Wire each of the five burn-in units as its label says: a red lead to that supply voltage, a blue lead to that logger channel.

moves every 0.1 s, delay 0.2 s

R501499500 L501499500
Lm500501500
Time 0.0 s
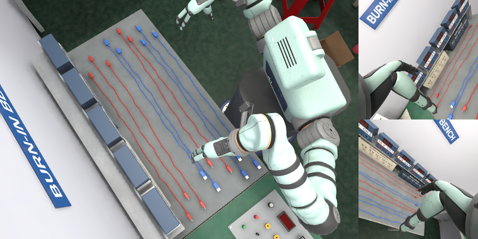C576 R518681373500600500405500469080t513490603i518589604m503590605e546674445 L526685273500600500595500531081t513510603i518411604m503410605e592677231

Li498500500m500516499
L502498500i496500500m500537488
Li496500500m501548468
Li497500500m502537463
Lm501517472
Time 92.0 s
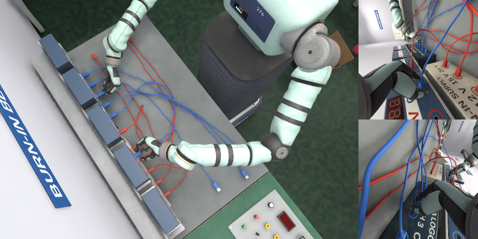C576 R429763349433558453557500418000t512530604i513548606m505536562e484727447 L471734279435566463551503414012t513478604i513443606m505463562e582711281

R495498498t501513495i502486494m500500497
R492498498t501514494i503485493m500500497
R490498496t501515494i503484493
R488498495m500500497
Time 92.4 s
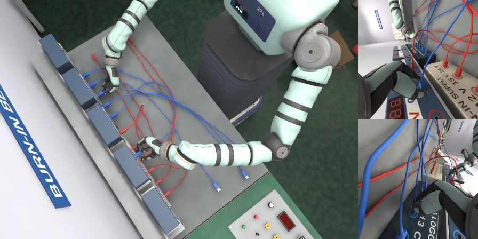C576 R428763348433558453558500418000t514532604i514546605m505537559e483727446 L471734279435566463551503414012t513478604i513443606m505463562e582711281

R489499496
R489498496
Rm500500498
hold
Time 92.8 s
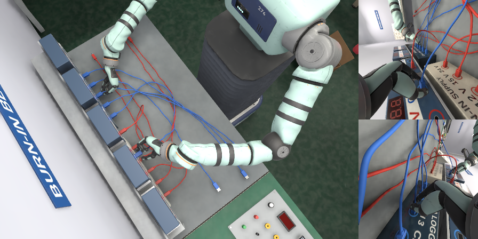C576 R427763348434558453558500419000t514532604i514546605m505537556e483726444 L471734279435566463551503414012t513478604i513443606m505463562e581711281

hold
R494498500t500513495i502487494 L499500501
R499498504t499504498i500496498m500500502 L501500502
R501498504t499494501i500506500m500500506 L502500502
Rt499490501i499510500
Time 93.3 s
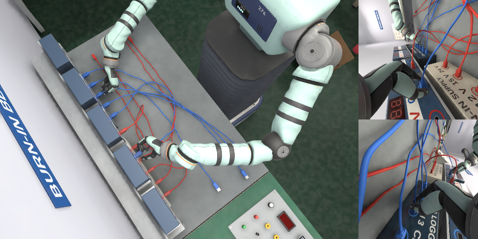C576 R427763348434558453558501419000t514532604i514546605m505537554e483726445 L472734279435566463551503414012t513478604i513443606m505463562e581712281

R502498503t499489501i499511500 L504497503
R504497504t500493501i499509501m500500502 L505496504
R510493507501499499500t500497500i500503500m500500502 L511493507
R516488512503499498500 L520489511499500500500
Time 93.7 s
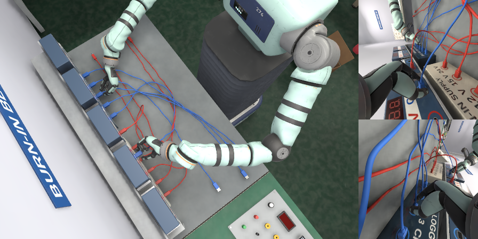C576 R427763349433558453558500418008t513525604i513555605m505537560e483727447 L472734280435566463551502414012t513478604i513443606m505463562e583712280

R519484520506502496500i500498500 L531487510498495500500
R518483527510505494500t500501500 L539488504498489501500t499501500i500499500
R511485529511511492500t500505499i500497499 L541492495498483501500e536508500
R502489529510516491500t500501500i500499500 L540497487498478500500e533514505
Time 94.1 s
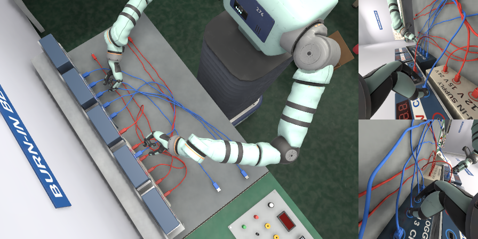C576 R433760354435562457557502418012t513522604i513558605m505537562e483725454 L480731283436566460554501416012t513478604i513443606m505463562e591711278

R496492528507520493500 L538500482498476500500e528516508
R493495527505522495500 L536503480499475499500e524517511
R490496525503524496500 L535506480499474499500
R489497524502524497500t500499500 L536509479499473499500
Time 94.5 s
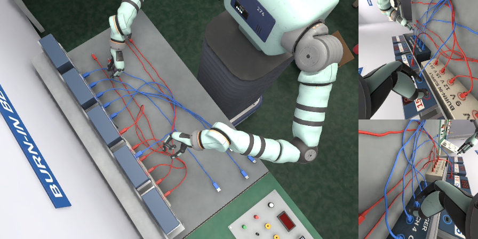C576 R435755368436574480538509408010t513524604i513556605m505537562e483721463 L498729278450564441576499435014t512479604i513442606m505463562e606716279

R487498521501525498500 L536513479499473499500
R484499519501526499500 L535516479499473500500
R481499518500526500500 L535521479499472500500
R479500516500526502500 L535525479499471499500
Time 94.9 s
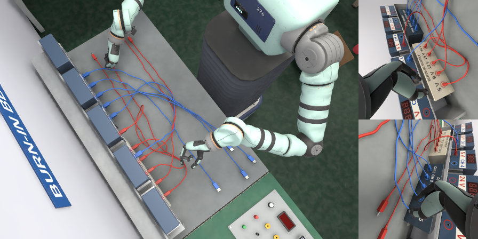C576 R430755379437578506504511401011t513523604i513556605m505537562e486724464 L514733268477564426595498469014t512479604i513442606m505463562e615724285

R478502514500526503500 L535527479499471499500
R479503513500526505500 L533531480499472499500
R481505511500524506500 L528534483499475499500
R484509508501522507500 L522535487499480500500
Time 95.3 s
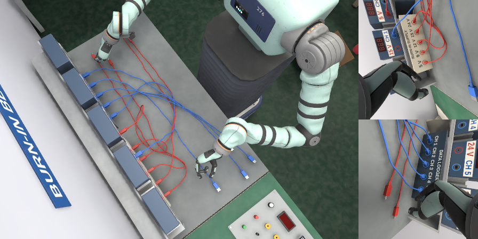C576 R420755387443577530465510407011t513523604i513556605m505537562e488729458 L530744259509563423599498510014t512479604i513442606m505463562e619733296

R489514505502518508500 L512533493499487500500
R493519502503513509500 L505530498499492500500
R497519500503510511500 L501522501499493500500
R500514499503508511500 L500514501499494501500
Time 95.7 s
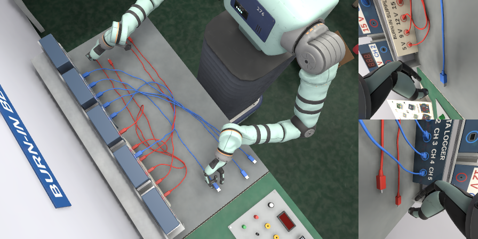C576 R414759391449572547438507422011t513523604i513556605m505537562e490733449 L539757253530562428593499537014t512479604i513442606m505463562e619740305

R501507499502505506500 L500507501499496501500
R501502499501501502500
hold
hold
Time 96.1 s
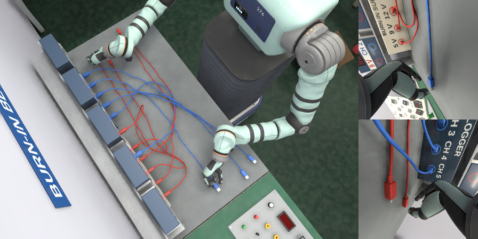C576 R412766392447562558426500432011t513523604i513556605m505537562e493736444 L540766253537562430588500547014t512479604i513442606m505463562e617742309

R501502501 L501502500
R501506501500499500500 L501506500
R501508501 L501508500500499500500
R501508501500499500500t500502500i500498500 L500508501t500498500i500504500
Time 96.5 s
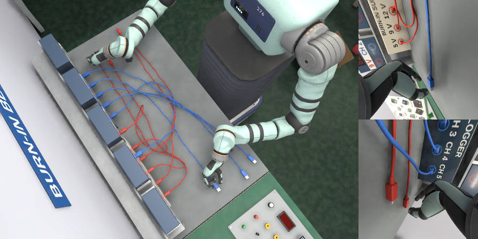C576 R412767391447562558427500432011t513523604i513556605m505537562e493736443 L540767253537561430588500547014t512479604i513442606m505463562e617742309

R501506500t500504500i500495500 L500506501t500495500i500506500
R501504500 L501504501i500506500
Rt500504500i500495500 L501502501t500496500i500506500
R501500501t500503500i500495500 Lt500496500i501506500
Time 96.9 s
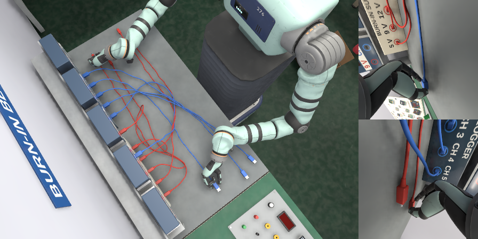C576 R412771391446562557428500431009t513524604i513555605m505537562e494736444 L540770253538561431588500548011t513477604i513445606m505463562e616742309

Rt500503500i501495500 L500499500t500496500i500503500
Rt500504500 Lt501499500i501504499
Rt500502500i500496499 Lt501495498i501508497m500500499
Rt501506498i501492497m500500498 Lt501491497i502511496m500500497
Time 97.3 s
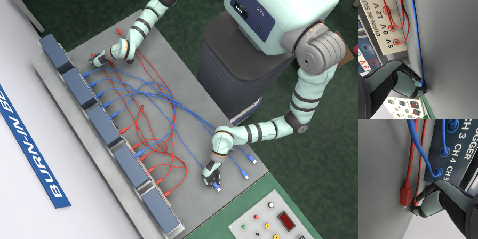C576 R412772391446562557428500431003t513527604i513550606m505537562e494736444 L540771253537561431588500548005t512474605i513449606m505463562e616742309

R500497501t501509497i502489496m500500497 L501497501t501489497i502511496e500498496
R501488501500499500500i502490496 L501486501t501490497m500500497
R501476500500497499500t501511497m500500497 L500473501t501491497i501509497m500500497
R502465500500496498500t501510497i501491497 L497462505500503501500
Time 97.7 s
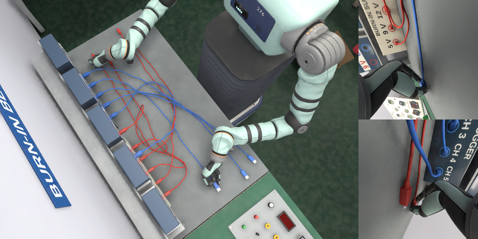C576 R412771391446562557428500431002t513528604i514548605m505537561e494736444 L540771253538561431588500548004t513474604i513451605m505463560e616742309

R505457498500494499500m500500497e492493509 L492454510499508501500m500500497
R512455493500486499500t501509497 L481454520499516501500i501508497
R519456487500479498500m500500497 L470457530500523502500e494492485
R522461485501475498500 L464463536500527502500m500500498e492490481
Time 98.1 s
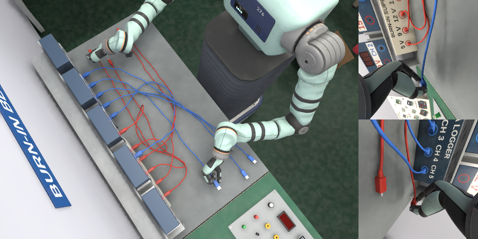C576 R413758391443563553432501426001t513528604i514548605m505537558e492734447 L538756255533562428591501542004t513474604i513451605m505463557e616741307

R523468484501474499500 L462468538500528502500e490488480
R524473483500474499500m500500498 L461472538501529502500e487486479
R523476483500475499500 L460476538501529502500m500499498e484485478
R522479481500475499500 L459480539501529503500
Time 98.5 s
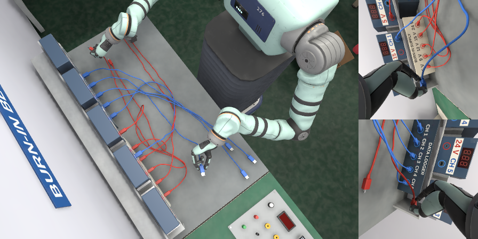C576 R422741384430564531462504408001t513528604i513548605m505537555e488729456 L522740269502562421600504506004t513474604i513451605m506463555e612738300

R522481479500475498500 L457482541502529502500
R521484476500475498500 L455486542503529502500
R519488474500475499500 L454490542503528502500
R519493471500474499500 L454495542502526501500
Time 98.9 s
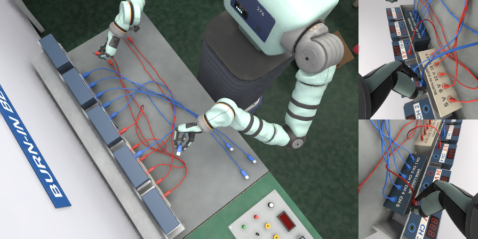C576 R431732374424565504499505400001t513528604i513548605m505537553e483721463 L503731287468562429593506463005t513474604i513451605m506462553e603731292

R518496468499475498500 L454499541502524501500
R514500465499476498500 L453502539503522501500
R511502463499477498500 L453503536502521500500
R504504463499481497500e490496471 L455503529501517499500e457481506
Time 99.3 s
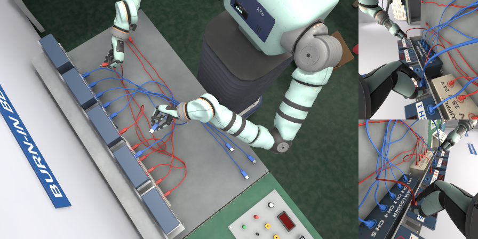C576 R438730363427565480531505405002t513528604i513548605m505537553e477714461 L484729303445563445575508435005t513474604i513451605m506462553e588724288

R498505465498485497500 L458504520501513498500e459482509
R492504472498491498500 L465504508500507498500
R488503479 L472504498500502498500
R490502486 L480503494
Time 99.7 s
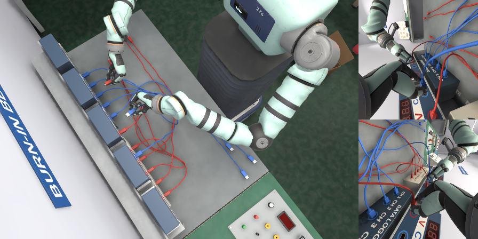C576 R441732344441568456561502421002t513528604i514548605m505537553e472712449 L461731319433565465553509416005t513474604i513451605m506462553e569716290

R494500491499500500500 L488501494500500500500
R498499496 L495499497
hold
R501498500
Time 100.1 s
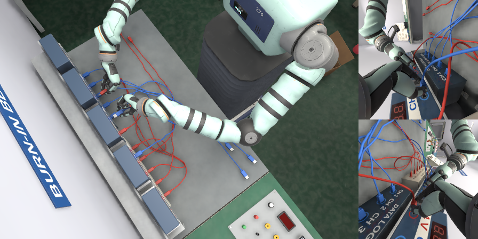C576 R436734337443568453563500423002t513528604i514548605m505537553e471712442 L451733317433566466551507414005t513474604i513451605m506462553e561712293

hold
hold
hold
hold
L501499500
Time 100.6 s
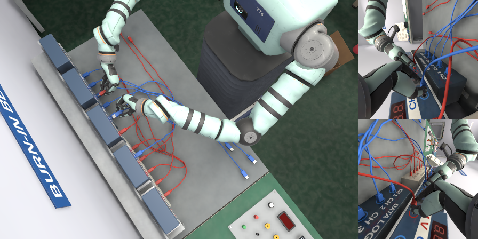C576 R436734337443567453563500422002t513528604i514548605m505537553e471712441 L451733317433566466551508414005t513474604i513451605m506462553e561712293

hold
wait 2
R499498498501502499500 L499498499497499501500
R497498496502503498500t502509497i501492497m500501499 L497499497495499502500
R498498497 L497499497497499501500
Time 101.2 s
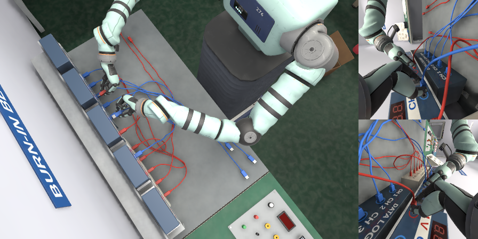C576 R436734337443568454563500422002t513528604i514548605m505537553e471712441 L451733317433566465551507415005t513474604i513451605m506462553e561712293

R498498497 L498498498
R498498497 L498498498
R498498498 L498498498
R498498499
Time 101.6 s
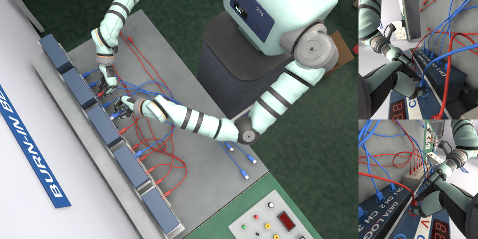C576 R434734335443569456561500421002t513528604i513548605m505538552e471711439 L449733315433564462552504415005t513474604i513451605m506462553e560711294

L500499499
hold
hold
R499499499t501512496i502489496m500500501 L499500499t502488497i502511497
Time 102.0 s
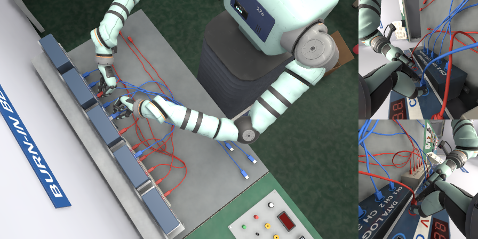C576 R434734335443569456561500421002t514528604i513548605m505538552e471710438 L448733315433564462552505415005t513474604i513451605m506462553e559711294

R497500499t502521492i504480491 L498500498t503479492i504520492m500501501
R496500498t503530485i506471484 L497500496t504470486i506528485
R495500497 L496501495i506529484
R494500497i506471483 L495501494i506530483m500499499
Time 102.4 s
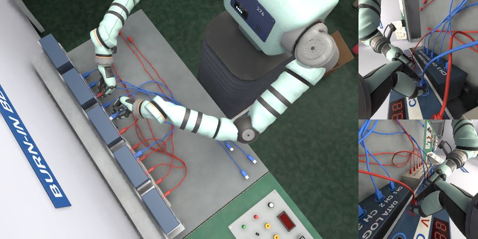C576 R434734335443569456561500421001t514529604i513548605m505538553e471710437 L448733315433564462552505415004t514473604i513451606m506462553e559710294

R493500497 L495501493t503471486
R493500496m500500499 L494501492i506530483
R492501496 L493502492
R491502496 L493502492
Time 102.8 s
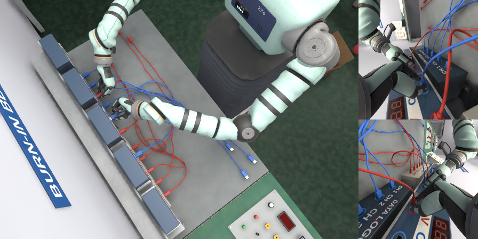C576 R433733334443569456561500421000t515531604i514548605m505538553e471710436 L447733314433564463552505415003t514472604i514451606m506462553e558709295

R492501496 L495502493
L495502493
hold
hold
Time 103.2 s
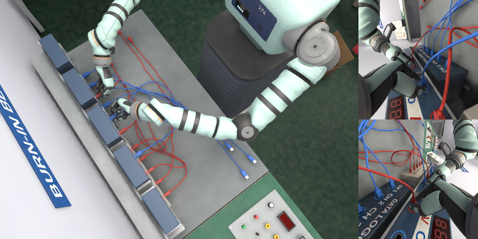C576 R432733334443569456561500421000t516531603i514549605m505538552e471710435 L446733313433564463552505415003t514472604i514451606m506462553e557709295

R495501498t500527486i506470482
Rt499521491i504476489 L496503494t501478491i504524488
R497501500t499507497i501491497 L499503496t500492498i501509497
R500502501t500499500i500501500 L503502498t500501500i500499500
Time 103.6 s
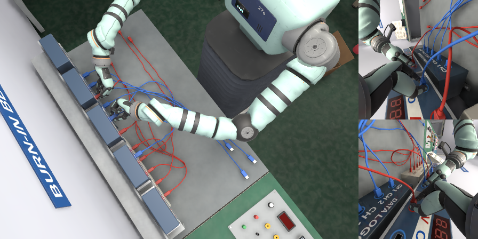C576 R431733334443569456561500421000t516531603i514548605m505538552e471710435 L446733313433564463552505415003t514471603i514451606m506462553e557709295

R500501501t501498500 L503502499i500499500
R501500501t501498500i500501499 L502502500t501502500i500500499
R503498502t501498500i500501499 L503499501t501503500i500500499
R505497504t500494500i500505499m500500501 L506496503t500506500i500496499m500500501
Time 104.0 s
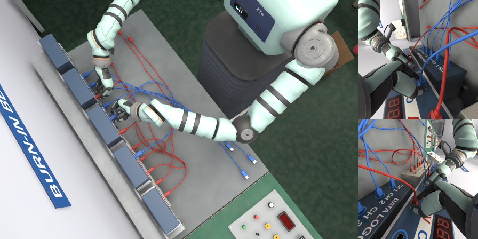C576 R431734334443569456561500421003t516529603i513552606m506538552e471710436 L446735312433564462552505415006t514472604i513447606m506462553e558709294

R511493507501500500500t498494501i500505500m500500502 L513491508i500496500m500499503
R517490511502500500500t497495501m500499506 L522488511499499500500t499503501i500496500m500502506
R524488515504502500500m500500505 L534490506499496500500t499501501i500499500m500502506
R529488516506505499500t498498500m500500505 L543492496499491499500t499501501i500499500m500501506
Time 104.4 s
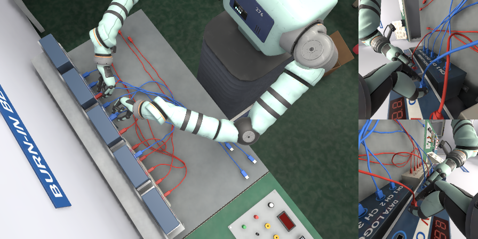C576 R434733336443570457561501421010t515524604i513556605m505538554e470710438 L450733315433564462553504415013t514478604i513443605m506461554e560711293

R531493515506510499500m500499504 L550496484499485499500m500500504
R530498514506515499500 L555500475499481499500m500500502e543524495
R528501512504518499500m500499503 L556502470499479499500m500500501e544523499
R527502511502519499500 L555503468499478499500e543520500
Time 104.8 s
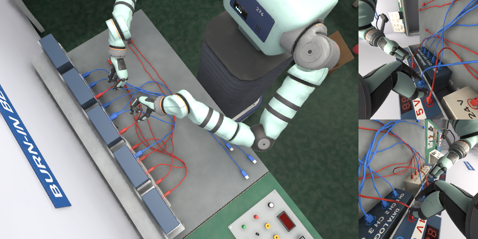C576 R444730342440573467554506416013t513522604i513557605m506537559e470708445 L466731312439564453563503423014t513479605i513442605m506463561e573717289

R526504511500520500500 L554504467498478499500e541517502
R524505510499521501500 L552505466498478499500m500500501
R523504509499520502500 L551505466499477499500
R521504508498519502500 L550505467499477499500
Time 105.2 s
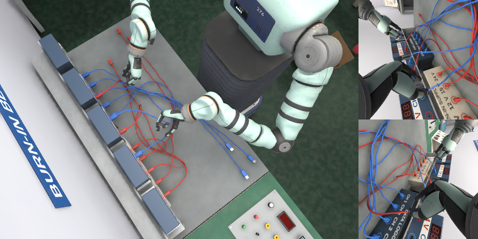C576 R457732349433574490525509403012t513522604i513557605m506536562e473713446 L493732296460563433586501449014t513479605i513442605m506463562e592726289

R518505508498519503500 L546504470498479499500
R516505507498518504500 L540503474498481499500
R514504505498517506500 L533503478499484499500
R511504504498517507500 L527503483499486500500
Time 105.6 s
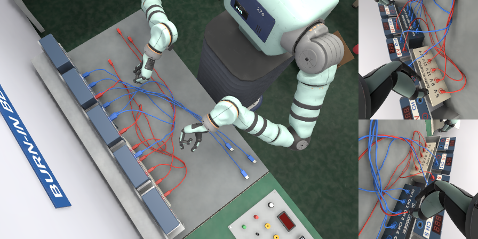C576 R464734352430571505499507400012t513522604i513557605m506536562e479723441 L512734284481563425597500475014t513479605i513442605m506463562e608731291

R508503503498516508500 L520502487499488500500
R507503502499515508500 L514501491499491500500
R504501502500509505500 L508500496499495500500
R502499501500503502500
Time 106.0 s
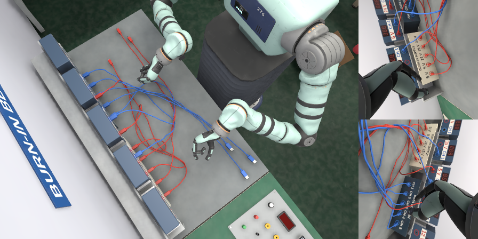C576 R469736354427565521474502404012t513522604i513557605m506536562e489732434 L525736275497562422600500496014t513479605i513442605m506463562e616733295

hold
R500499501 L500498501500500500500
L500498501
hold
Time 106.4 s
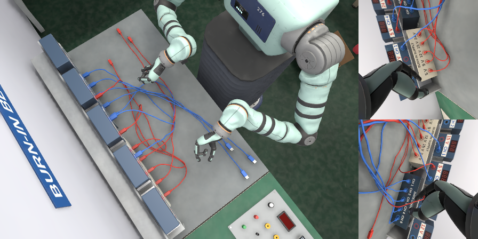C576 R470736355426562527466500406012t513522604i513557605m506536562e492734431 L527736274500561421600500500014t513479605i513442605m506463562e617734296

hold
L500499502
L499498502
hold
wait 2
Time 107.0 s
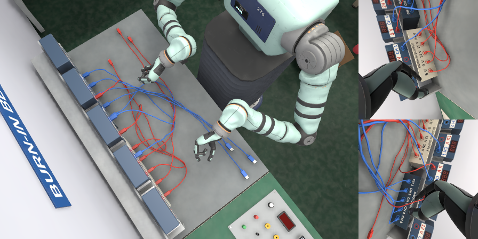C576 R470736355426562527466500406012t513522604i513557605m506536562e492734431 L526736274500562421600500500014t513479605i513442605m506463562e616734296

B500497500
B500486500
B500472500
B500459500
B500449500
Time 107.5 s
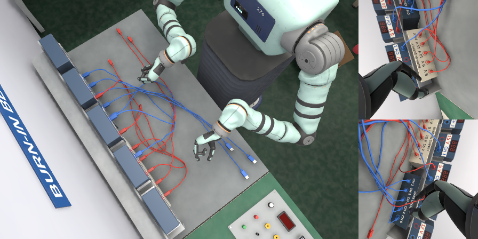C576 R469736355426561527466500406012t513522604i513557605m506536562e491734433 L526737275500562422600500500014t513479605i513442605m506463562e615734298

B500443500
B500441500
B500443500
L503500498 B500448500
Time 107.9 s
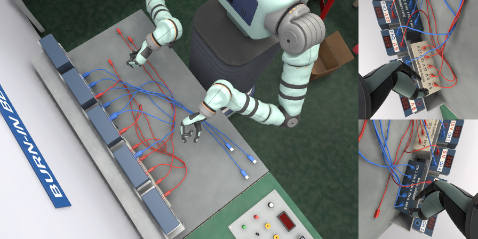C576 R456736375426562527466500406012t513522604i513557605m506536562e479734451 L512736294500561421600500500014t513479605i513442605m506463562e602734315

B500458499
B500470499
B500485500
hold
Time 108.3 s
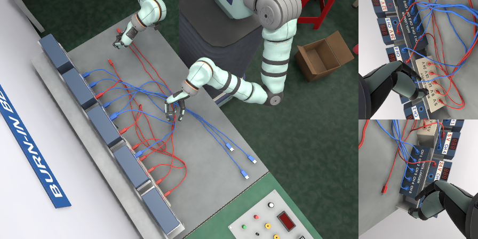C576 R443736393426562527466500406012t513522604i513557605m506536562e466734468 L499736313500561421600499500014t513479605i513442605m506463562e590734334

hold
hold
hold
hold
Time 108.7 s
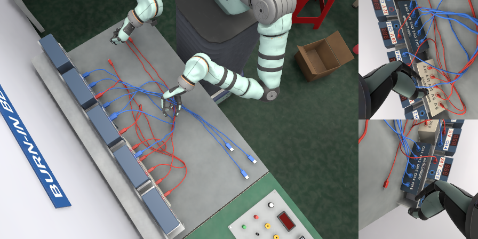C576 R442736395426562527466500406012t513522604i513557605m506536562e464734471 L498736315500562421600500500014t513479605i513442605m506463562e588734337

hold
hold
hold
hold
